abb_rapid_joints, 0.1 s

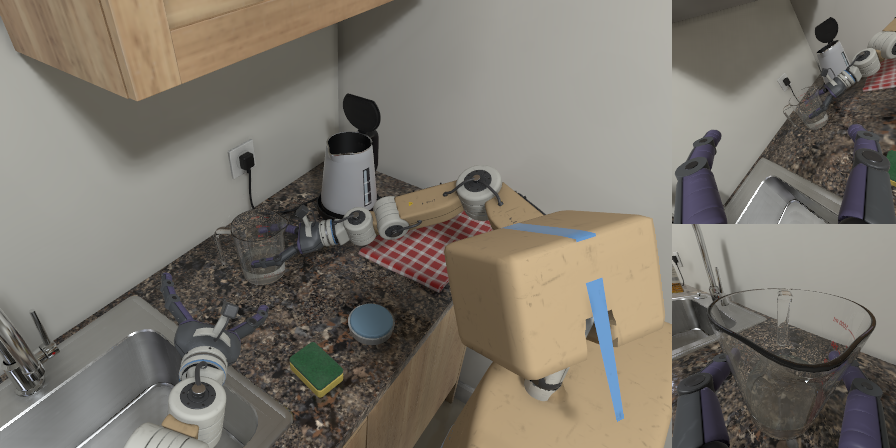R joints 101 33 -122 79 10 -5 -166, 678 -139 91, 77 59 -25, 61 -79 0, 103, tips 0 -57 147, 0 62 148. L joints 73 44 -32 123 -59 -20 164, 501 115 258, 69 -70 -17, -68 -55 -49, 126, tips 0 81 142, 0 -81 143. Torso joints 422. Camera 13 416 829, 49 -61 -62, -79 -61 -1
T_ROB_R: MoveAbsJ [101.2,33.5,-122.1,78.8,9.9,-5.2,-166.2], vmax, fine, tool0;
T_ROB_R: g_MoveTo 103.1;
T_ROB_R: Set_thumb [0.0,-57.4,147.0];
T_ROB_R: Set_index [0.0,62.2,148.3];
T_ROB_L: MoveAbsJ [73.1,43.6,-32.4,122.6,-58.8,-20.4,163.8], vmax, fine, tool0;
T_ROB_L: g_MoveTo 126.1;
T_ROB_L: Set_thumb [0.0,81.4,142.0];
T_ROB_L: Set_index [0.0,-81.0,142.6];
Set_torso [422.2];

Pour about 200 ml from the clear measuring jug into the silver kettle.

T_ROB_R: MoveAbsJ [99.0,32.6,-122.0,69.2,13.5,10.8,-167.3], vmax, fine, tool0;
T_ROB_R: g_MoveTo 87.8;
T_ROB_R: Set_thumb [0.0,-19.8,144.0];
T_ROB_R: Set_index [0.0,2.9,141.5];
T_ROB_L: Set_index [0.0,-81.2,142.0];
